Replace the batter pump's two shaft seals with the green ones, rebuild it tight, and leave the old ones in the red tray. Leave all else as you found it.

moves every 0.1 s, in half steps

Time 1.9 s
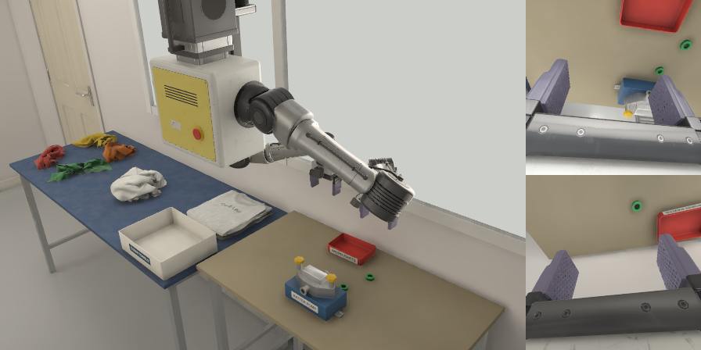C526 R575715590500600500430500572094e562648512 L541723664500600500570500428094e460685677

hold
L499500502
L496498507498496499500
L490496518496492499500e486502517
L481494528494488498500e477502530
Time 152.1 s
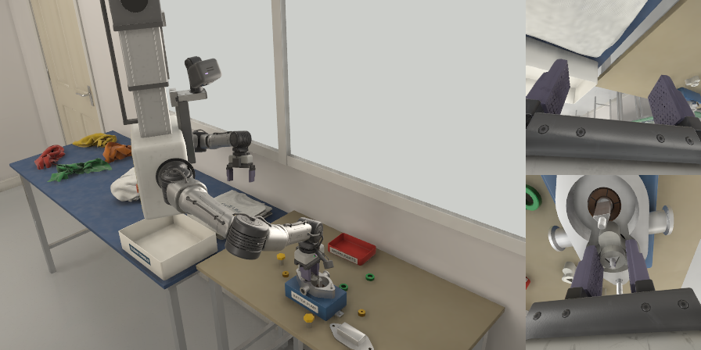C526 R519766590500600500428500431027e473686533 L456746733495594466592491461094e401725802

hold
R500500500
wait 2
R500486500
R500470500e495484493
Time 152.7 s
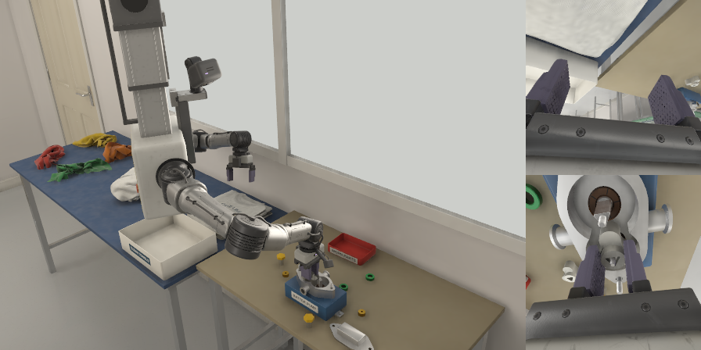C526 R519765591500600500428500431026e473685532 L456746733495594466592491461094e401725802

R500452500
R500444500
R502438501
R508442506
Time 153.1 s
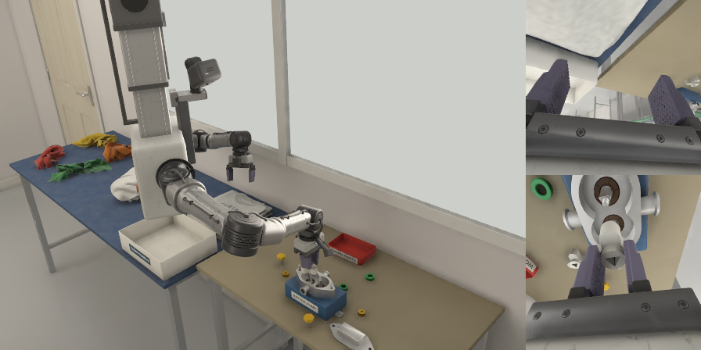C526 R520755591500600500428500431026e471682531 L456746733495594466592491461094e401725802

R522460521
R540484539
R559518558
R571544568e580504576
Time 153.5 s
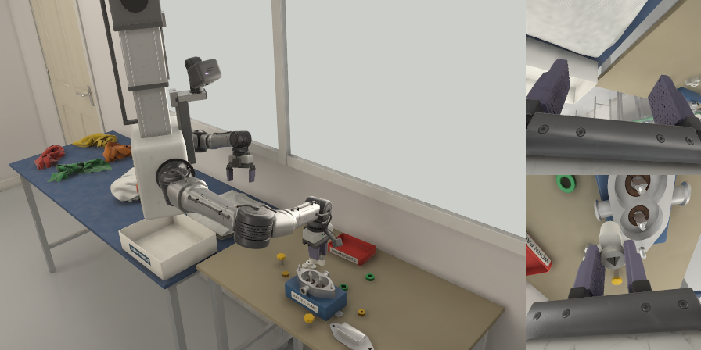C526 R529752599500600500428500431026e478680537 L456746733495594466592491461094e401725802

R574560573e581514584
R576562575e576522593
R576564575
R574564573
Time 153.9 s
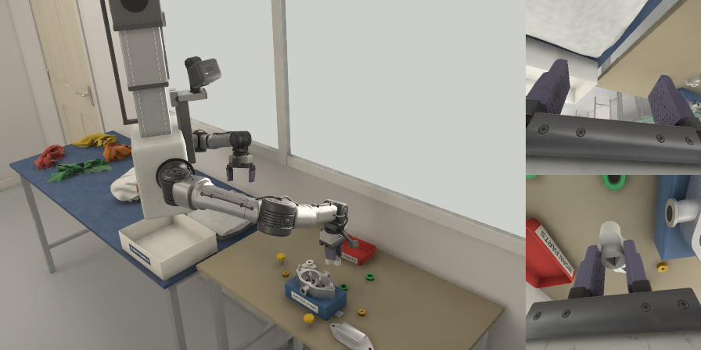C526 R544765614499600500428499431026e494685556 L456746733495594466592491461094e401725802

R565572566
R552578552
R532572530
R515560513e510530537
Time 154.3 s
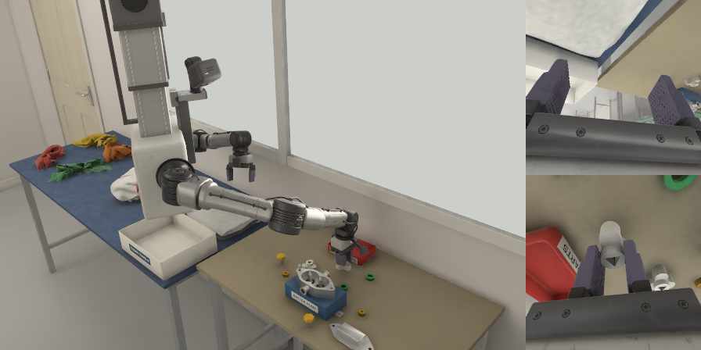C526 R554780624500600500428500431026e502695572 L456746733495594466592491461094e401725802

R506542500e504520520
R501528498
hold
R500504500
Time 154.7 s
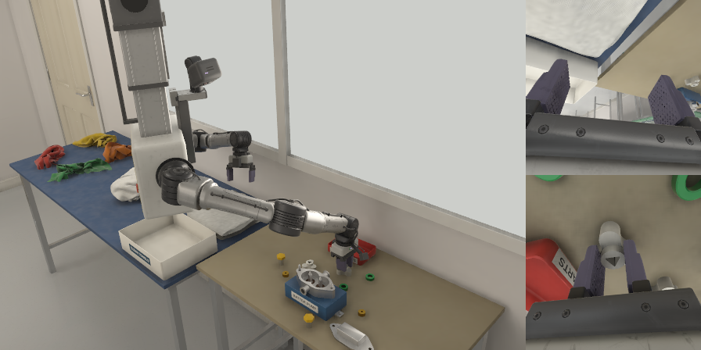C526 R554785624500600500428500431026e502698575 L456746733495594466592491461094e401725802

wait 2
R500502500500500500510
hold
R500500500
hold
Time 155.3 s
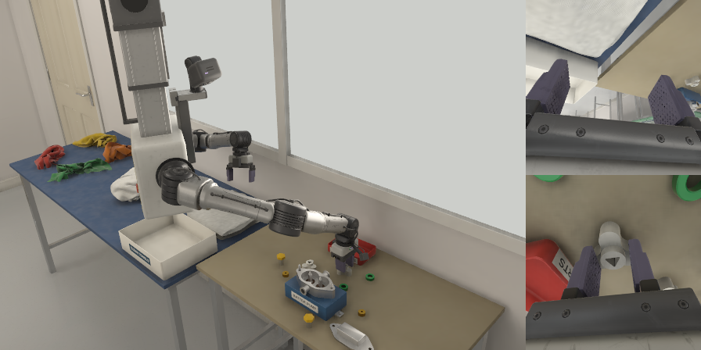C526 R554785624500600500428500431036e502698575 L456746733495594466592491461094e401725802

hold
R500500500
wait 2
R500486500
R500468500
R498444499
